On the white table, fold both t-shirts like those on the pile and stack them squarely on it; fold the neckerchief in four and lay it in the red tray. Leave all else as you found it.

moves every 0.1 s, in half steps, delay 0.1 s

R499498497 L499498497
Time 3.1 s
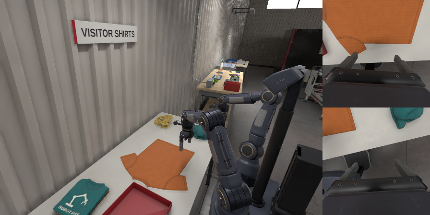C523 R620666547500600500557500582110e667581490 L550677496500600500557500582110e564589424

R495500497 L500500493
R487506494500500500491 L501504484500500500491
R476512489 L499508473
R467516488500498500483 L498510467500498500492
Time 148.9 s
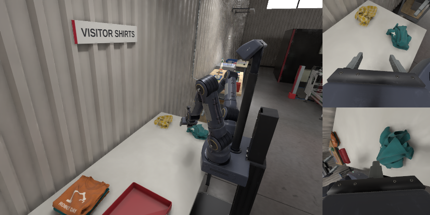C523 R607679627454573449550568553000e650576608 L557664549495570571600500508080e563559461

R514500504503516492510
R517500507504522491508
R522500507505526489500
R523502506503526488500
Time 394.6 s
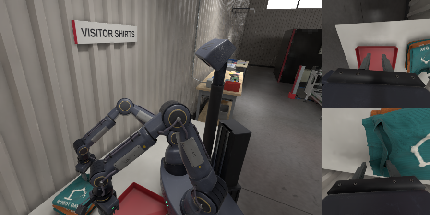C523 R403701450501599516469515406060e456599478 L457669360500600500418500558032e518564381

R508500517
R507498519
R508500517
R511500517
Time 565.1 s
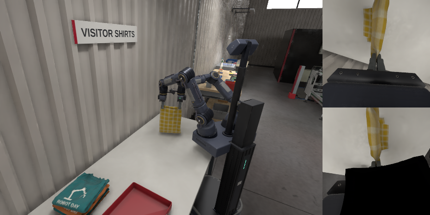C523 R548647598500600500518500598003e620584628 L511651605500600500483500401003e550564543

R502442487e497494486 L502442487
R501448488 L501448488
R499456490 L501454488
R501466491 L502464489
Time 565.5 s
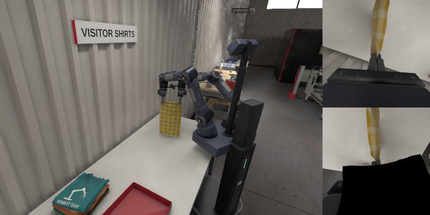C523 R547636596500600500518500598003e620582625 L510640602500600500483500401003e553562539

R503474492 L503474492
R502486497 L502486497
hold
hold
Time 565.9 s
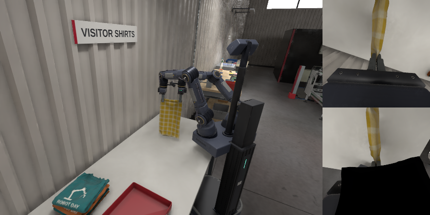C523 R547633595500600500518500598003e620582623 L510637602500600500483500401003e554562538

hold
hold
R505502503 L503504502499500502500
R506508506497500501500 L506508506497500501500
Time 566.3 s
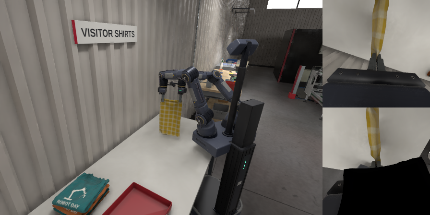C523 R547633595500600500518500598003e620582624 L510637602500600500483500401003e553562538

R507514512 L507514512497500501500
R506518516497500501500 L506516513496500502500
R507522519494500501500 L506522516494500501500
R509526523493500500500 L507526522494500501500
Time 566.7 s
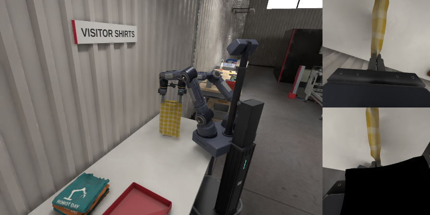C523 R548638598500600497518503598003e622583628 L511642605500600497483497402003e551563542

R507530529494500501500 L507528529496500502500
R509532533494500501500 L508528532496500502500
R512532537494500501500 L508530534494500501500
R511530538496500502500 L509528537
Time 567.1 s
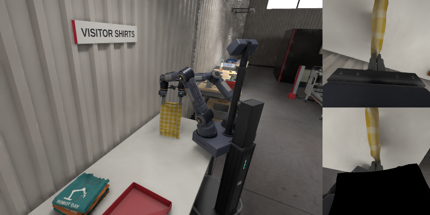C523 R549644605499600493518507598003e624584634 L512648611499600493483493402003e547566549

R510530543496500502500 L511530538496500502500
R510530543494500501500 L511528538496500502500
R509530540 L511528538
R511534538e507520529 L509530537497500501500
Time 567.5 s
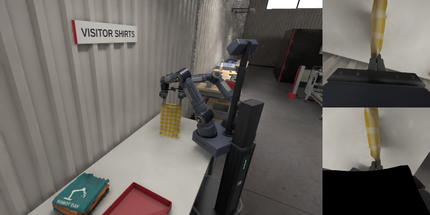C523 R551651614498599490517510598003e628587640 L513655620498599490483490402003e544569558

R510534535 L509532537
R510534535 L508532534
R510536535 L509534533
R509536537 L509534533
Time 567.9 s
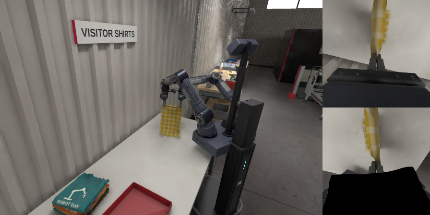C523 R552659622498599490518510598003e629590645 L515662628498599489483489402003e541573566

R510534535 L509534533
R510534535 L508534532
R510536535 L508536532
R508538534 L508536532
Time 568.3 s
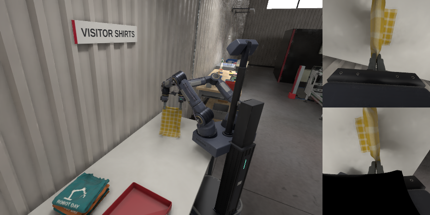C523 R554667630498599490517510598003e631594649 L516670635498599489483489402003e539578573

R508538534 L508536532
R508538534 L509536530
R508538534 L509536533
R509536533e504528522 L508536532
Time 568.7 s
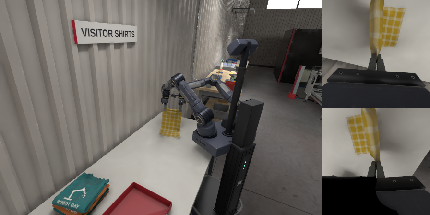C523 R555676638498599490518510598003e631597653 L517678642498599489483489402003e538584581

R509536533 L509536530
R508538534 L509536530
R507538533 L508536532
R508538534502500501500 L506536531503500499500
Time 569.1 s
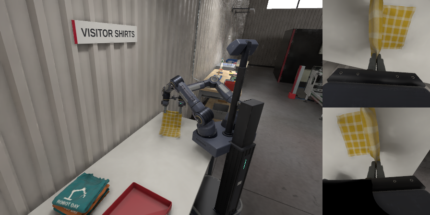C523 R556684645498599490518510598003e632603657 L519686649498599489483489402003e537590588

R509540533503500499500 L508536532
R509540530503500499500 L509536530503500499500
R508538532 L508538532
R508540532503500499500 L506538531504500501500
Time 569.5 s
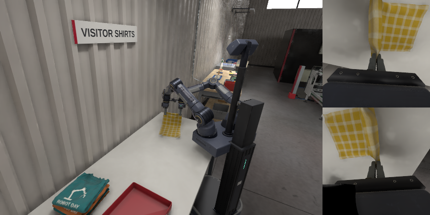C523 R558693652499600491517509598003e632607659 L520695655499600491483490402003e537597594

R508540532504500501500 L509538530
R507540529 L507536529
R508540532 L507536529503500499500
R506538531503500499500 L507536529
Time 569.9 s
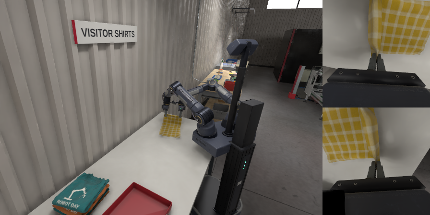C523 R559702659499600493517507598003e632612661 L521703662499600492483492402003e537605600

R509540530 L507538529504500501500
R508540532503500499500e499536512 L506538531
R508538532504500501500 L506536531504500501500
R507538529504500501500 L507536529506500499500
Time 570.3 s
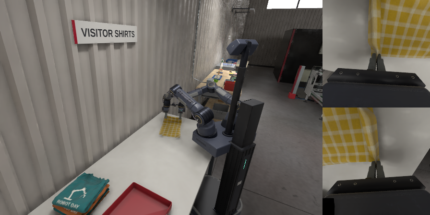C523 R560710666499600495517505598003e632619663 L522711669499600495483495402003e538614605

R507534526506500499500 L508532524506500499500
R506530521506500499500 L506526521504500501500
R505524518 L505522518504500501500
R506520516504500501500 L504520515504500501500
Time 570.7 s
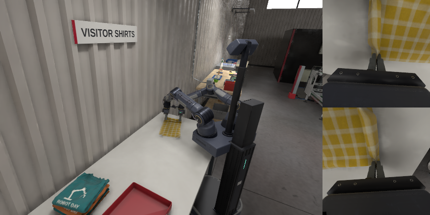C523 R561717671500600498517502598003e631623664 L523718674499600498482498402003e540620608

R504516512 L502516511
R502510508 L503510507503500499500
R502504504 L502502504
hold
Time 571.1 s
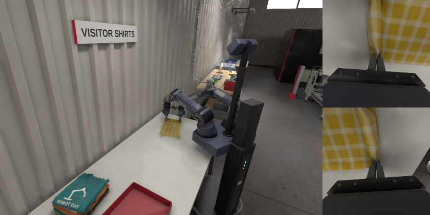C523 R561720673500600500517500598003e630624664 L523720676500600500482500402003e540623609

hold
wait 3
R499500497 L501500496
hold
hold
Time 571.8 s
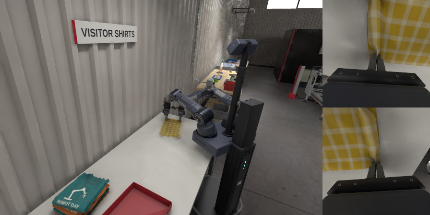C523 R561720673500600500517500598003e630625664 L523721676500600500482500402003e540623609

hold
L501498498498500499500
L501502498497500501500
L503504499496500499500
